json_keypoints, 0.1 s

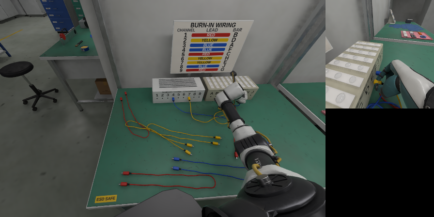R 473 -728 874, 53 -23 -81, -40 -92 0, 1, tips 15 35 124, 16 56 124, 7 45 63, -10 43 56, -22 42 51. Base. Head -25 44. Camera 85 -40 1435, 62 -30 -72, -42 -91 2
{"arm": {"points": [408.9, -700.7, 971.7, 477.1, -718.9, 874.1, 468.9, -737.7, 874.1], "thumb": [15.1, 35.0, 123.5], "index": [16.3, 56.5, 124.3], "middle": [7.0, 44.7, 62.6], "ring": [-9.8, 42.9, 55.7], "little": [-22.0, 42.1, 50.8]}, "base": [0.0, 0.0, 0.000], "head": [-0.437, 0.769]}

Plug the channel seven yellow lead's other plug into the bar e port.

{"arm": {"points": [415.2, -699.9, 971.0, 483.4, -720.1, 873.8, 474.9, -738.2, 873.7], "thumb": [22.5, 62.9, 111.3], "index": [21.3, 29.6, 110.4], "middle": [6.9, 44.7, 62.6], "ring": [-10.1, 42.6, 56.1], "little": [-21.6, 42.1, 50.9]}, "base": [0.0, 0.0, 0.001], "head": [-0.435, 0.769]}
